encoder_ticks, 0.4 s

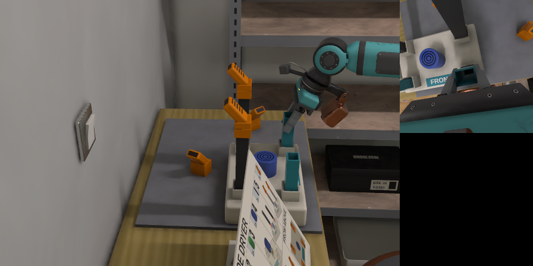R joints 27 -23 114 6 63 165, 478 -188 158, 44 -11 -89, -23 -97 1, 37. Base. Camera 892 1083 873, -12 -86 -49, -99 15 -2
2355,1788,3348,2120,2760,3923,37,0,0,2048

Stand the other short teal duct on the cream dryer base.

2353,1796,3367,2117,2755,3924,31,0,0,2048
